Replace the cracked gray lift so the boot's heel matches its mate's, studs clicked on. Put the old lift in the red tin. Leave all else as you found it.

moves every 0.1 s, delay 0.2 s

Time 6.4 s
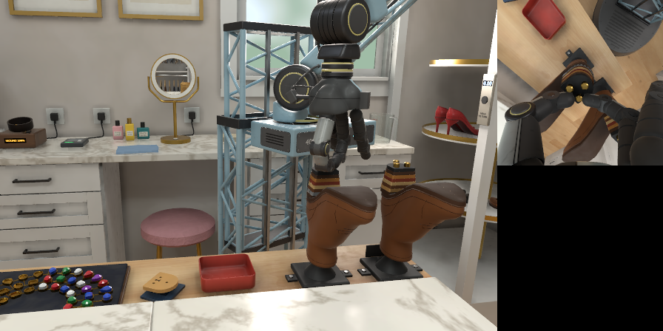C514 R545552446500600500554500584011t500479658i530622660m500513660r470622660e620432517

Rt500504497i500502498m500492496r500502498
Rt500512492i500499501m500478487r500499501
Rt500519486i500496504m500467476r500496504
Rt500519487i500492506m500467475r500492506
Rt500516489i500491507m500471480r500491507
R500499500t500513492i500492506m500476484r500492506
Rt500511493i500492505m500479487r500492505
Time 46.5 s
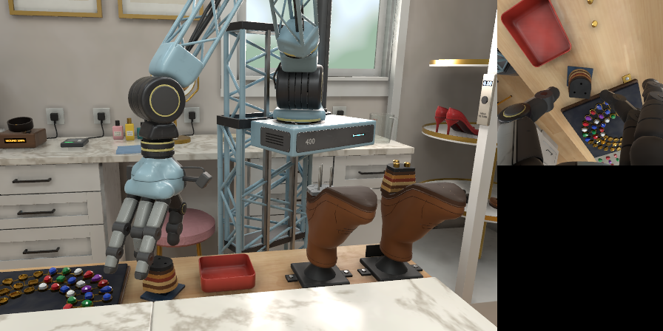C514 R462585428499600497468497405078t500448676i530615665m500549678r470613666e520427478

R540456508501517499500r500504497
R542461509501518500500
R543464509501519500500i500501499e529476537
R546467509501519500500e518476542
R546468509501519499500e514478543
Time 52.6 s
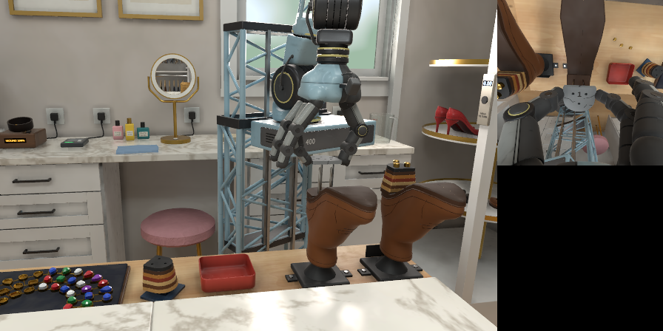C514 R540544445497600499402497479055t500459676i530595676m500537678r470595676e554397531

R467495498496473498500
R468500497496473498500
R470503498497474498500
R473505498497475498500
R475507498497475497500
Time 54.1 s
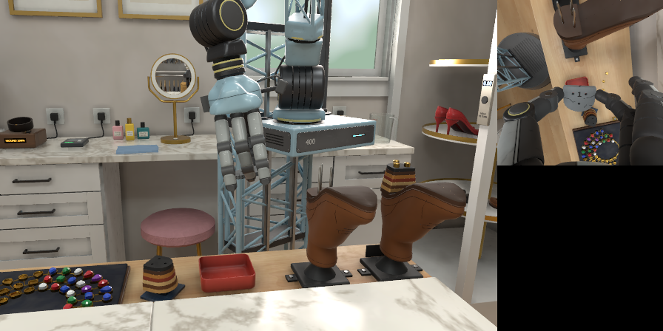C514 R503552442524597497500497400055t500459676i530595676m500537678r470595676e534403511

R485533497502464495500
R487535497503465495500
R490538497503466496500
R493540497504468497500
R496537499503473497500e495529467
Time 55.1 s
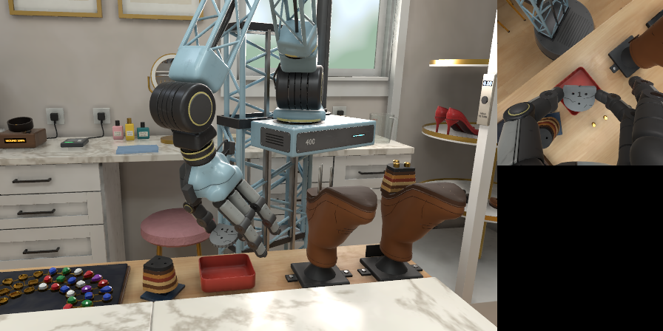C514 R492584440523591534586497449055t500459676i530595676m500537678r470595676e518429476

R501502500500500501500
R500511500
R500523500
R499530500500499500500
R499531501
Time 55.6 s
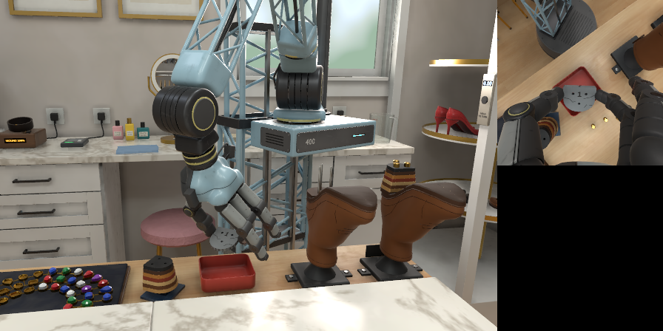C514 R492586440522591534587497451055t500459676i530595676m500537678r470595676e519431474

R500528500
R500524500
R500518499
R500512500
hold
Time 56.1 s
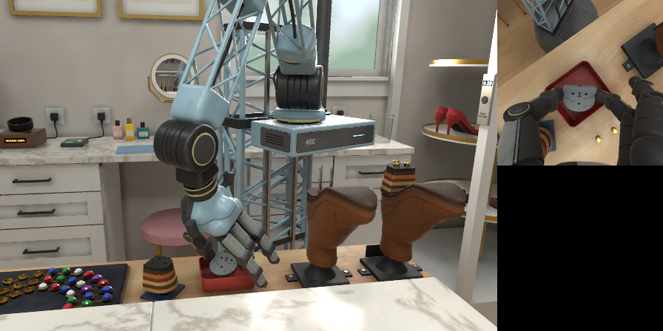C514 R492600441521591535588498452055t500459676i530595676m500537678r470595676e515440467

hold
hold
Rt500508498m500489498
R500499500t500503500m500496500
Rt500499500m500501500
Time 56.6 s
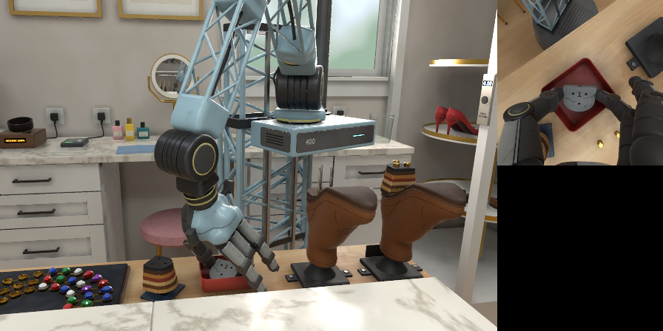C514 R492603441521591534588497452055t500459676i530595676m500537678r470595676e514442466

R500498500
R500496500t500499500
R500492500t500499500m500500499
R500485501t500497500m500502500
R499478500500501500500t500492500i500510495m500508500r500510495
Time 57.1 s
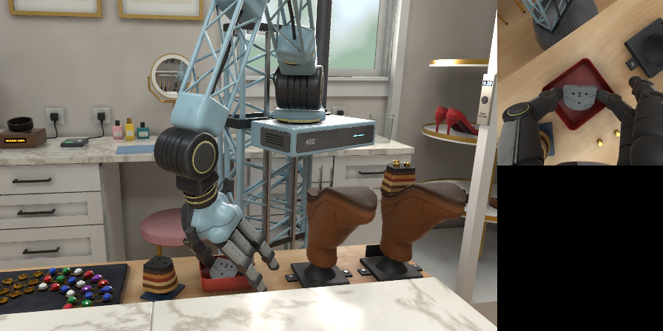C514 R492602440521591534588497452058t500457676i530595676m500539678r470595676e514441466

R497473500499505501500t500490500i500518490m500511500r500517491e506482514
R494472499497511502500t500489500i500523486m500512500r500517490e505479518
R485474495493522505500t500489500m500511500r500516489e501475523
R476477492490532509500t500493500i500512491r500514490e499475526
R470482491489538512500r500510492e503477523
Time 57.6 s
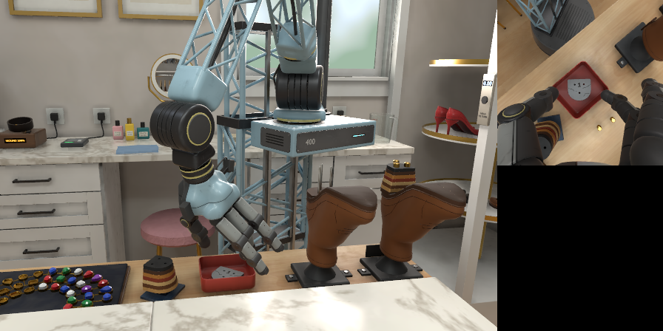C514 R490591440523593529582498443081t500447676i530615665m500551678r470611667e516433472

R470487491490540514500i500504496r500506495e510481518
R471491490492541515500i500503497e518487509
R471494488493541516500i500504497e527494501
R471496487496540517500e535503489
R471498487499538517500i500503497
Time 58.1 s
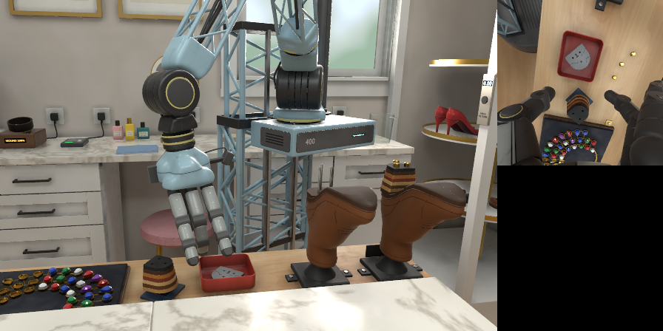C514 R477584435513599503536498407091t500442676i530621660m500556678r470624657e520423482

R474503488501531515500i500501499
R479508490501524511500
R487508493501514507500
R493505497501506504500
hold
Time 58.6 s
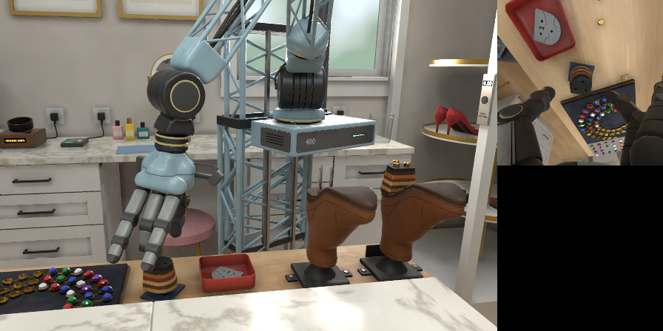C514 R462584429487599500475497403091t500442676i530625657m500556678r470625657e535429473

R500500500500500501500
hold
hold
hold
R500508500t500501500m500498500
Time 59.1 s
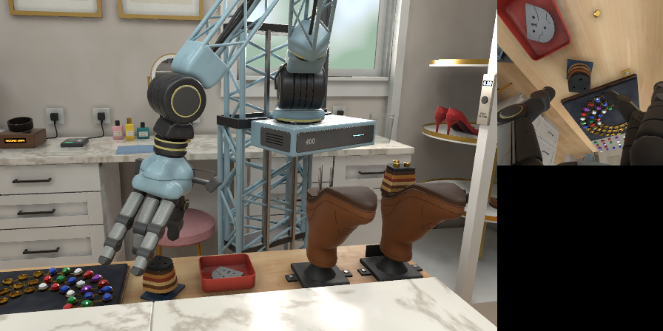C514 R461585428485599501472497404091t500442676i530625657m500556678r470625657e538432470

R500517500t500504500m500495500
R500524500500499500500m500494500
R499524499t500505500m500495500
R500524500t500505500m500495500
R500523500t500505500m500495500
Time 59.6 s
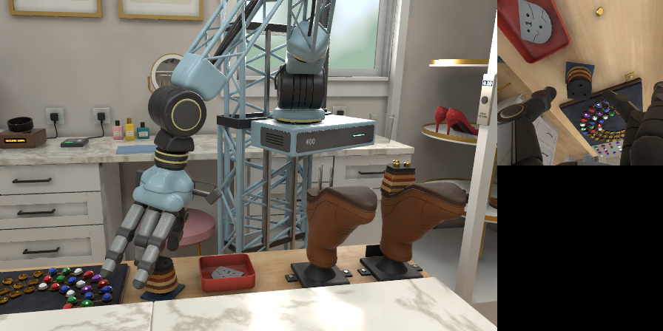C514 R461592428485599501473497404084t500444676i530625657m500551678r470625657e536435468

R500520501t500505500m500495500
R500515500500500500500t500505500m500495500
R501512500t500505500m500495500
R500509500t500505500m500495500
R499505500t500505500m500495500
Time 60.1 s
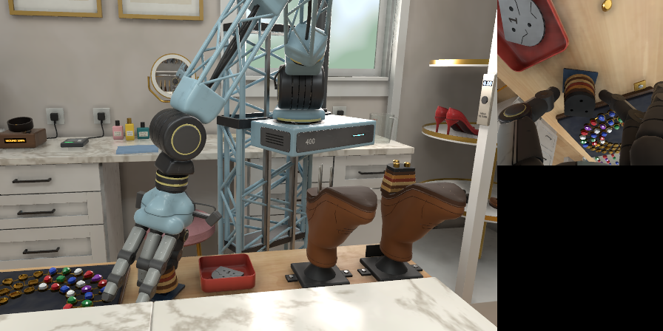C514 R461602428485599502473497404070t500451676i530625657m500544678r470625657e532441463

Rt500505500m500495500
R501501500t500505500m500495500
Rt500505500m500495500
Rt500501500m500499500
R500500500t500504499i500497502m500493499r500497502
Rt500508498i500493506m500488497r500493506
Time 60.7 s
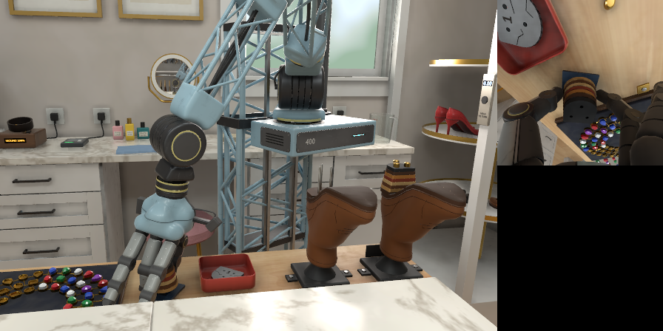C514 R461604428485599501473497404057t500457676i530625657m500538678r470624657e531442462

Rt500510498i500493506m500485497r500493506
R500499500i500492506r500492506
R500498500t500510499i500492506m500484497r500492506
R500496500i500492506m500485497r500492506
R500494500t500510498i500492505r500492505
R500493500i500492505r500492505
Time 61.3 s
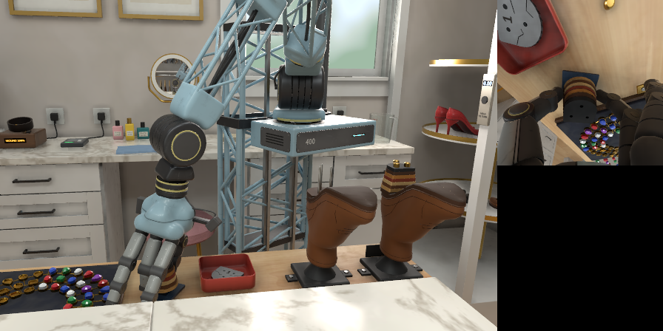C514 R461604428485599501473497404055t500458676i530614665m500537678r470614665e531442462

R500493501i500492505r500492505e506498501
R500495501i500492505r500492505e506499501
Ri500493504e503500500
hold
hold
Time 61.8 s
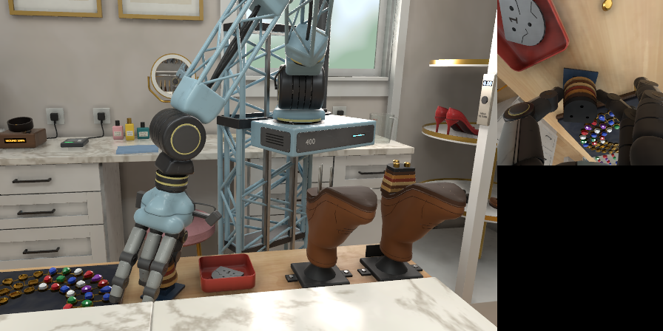C514 R461601428485599501473497404055t500459676i530601674m500537678r470601674e533441463

hold
R501489500500497500500
R501479500500493500500
R502466501500489500500
R504461502500486500500
R507455502500482500500
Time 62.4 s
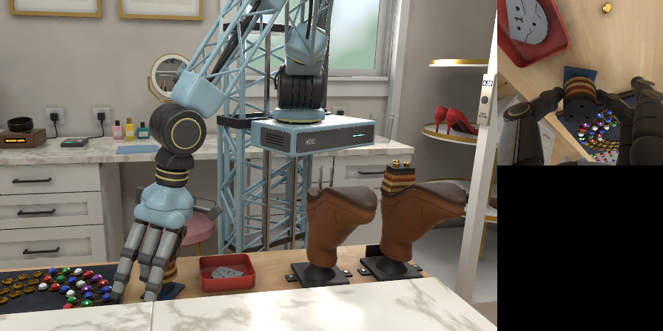C514 R461597428485599501478497403055t500459676i530598675m500537678r470599675e533438465

R509454503500480500500
R512454504500478500500
R516456504501477500500
R520457505501476500500
R523458505500475500500
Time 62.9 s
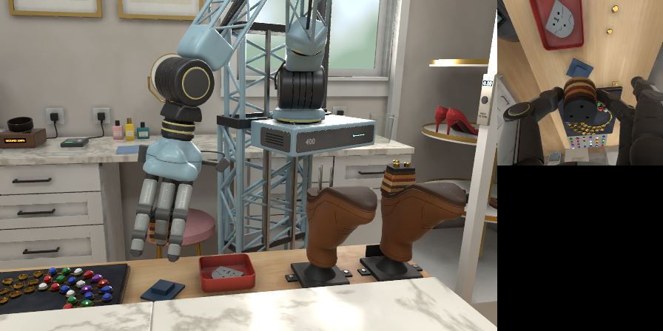C514 R464578429485599496505497400055t500459676i530598675m500537678r470599675e535421482

R526461507500474499500e505473544
R528463508501473499500
R532467508501472500500
R535469508500472500500
R538472509500473499500
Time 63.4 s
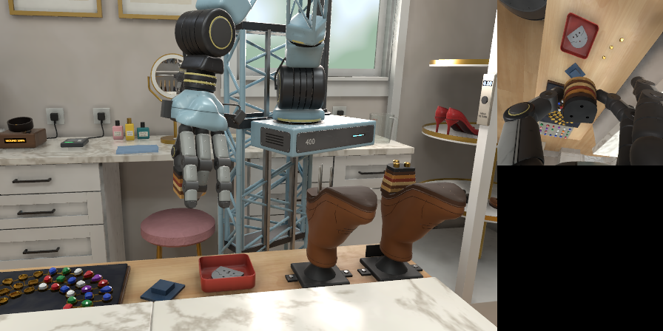C514 R477556432489599490551497414055t500459676i530598675m500537678r470599675e537407504

R539475509501473499500
R541479510501473499500
R542482510501473500500
R543485511500473500500
R544487510500474499500
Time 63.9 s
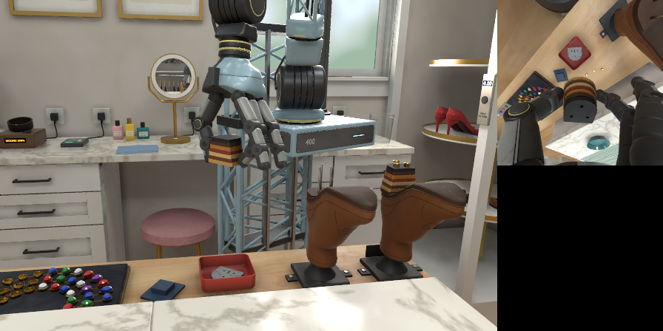C514 R496542436495599486585497448055t500459676i530598675m500537678r470599675e538398525

R545491510501475499500
R546493510501476499500
R546497510501477499500
R546500511500479499500
R544505510500481499500
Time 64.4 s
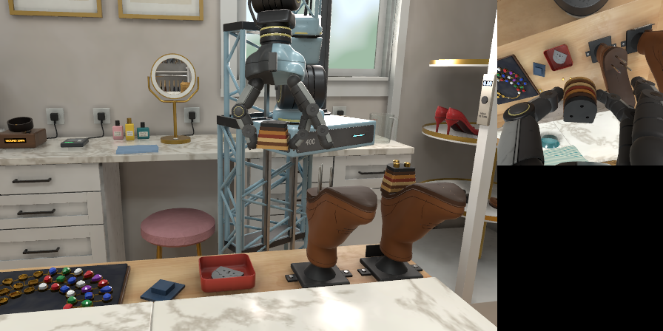C514 R515537441501599485599497487055t500459676i530598675m500537678r470599675e540394539

R541509509500483499500
R530512507500487500500
R519513505500491500500
R509509502500495499500
R504505501
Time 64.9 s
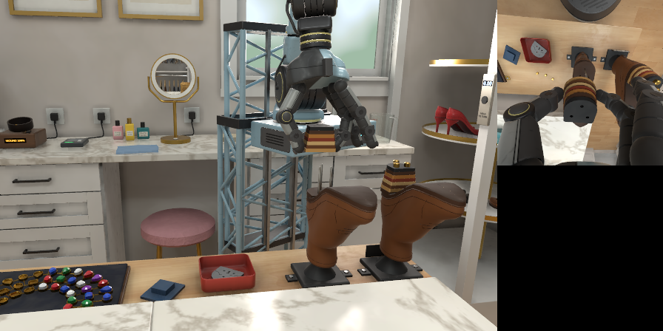C514 R539539447506599487597497522055t500459676i530598675m500537678r470599675e542394542

R501501500
hold
hold
hold
hold
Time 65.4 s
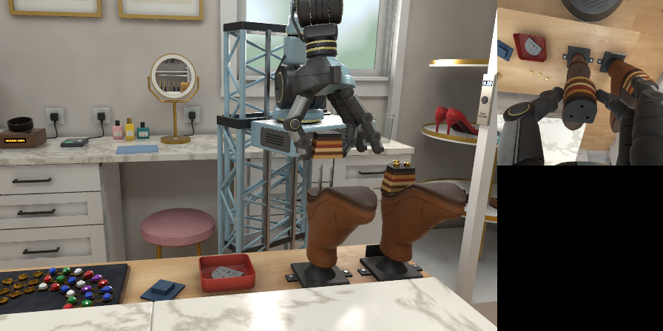C514 R541542447507599487596496527055t500459676i530598675m500537678r470599675e542394541

R500504500
R500508500
R500511500
R500510500
R500507500
R500505500
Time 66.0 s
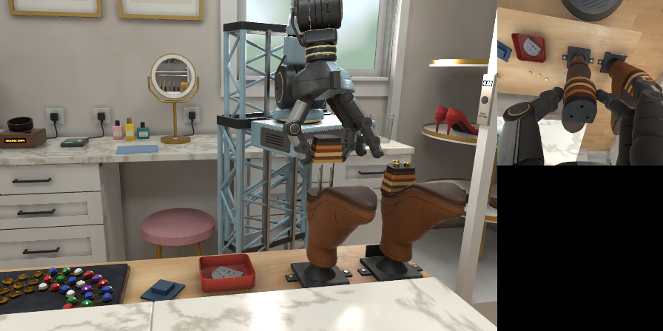C514 R541545447507599487596496527055t500459676i530598675m500537678r470599675e542395538

R500504500
R500504500
R500504500
R500505500
R500507500
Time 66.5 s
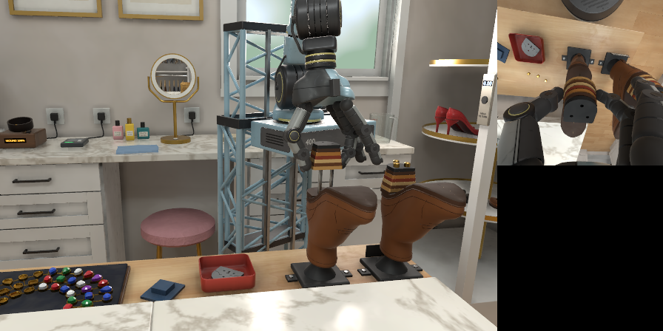C514 R541548447507599487596496527055t500459676i530598675m500537678r470599675e543395535

R500509500
R500511500
R500513500
R500513500
R500513501
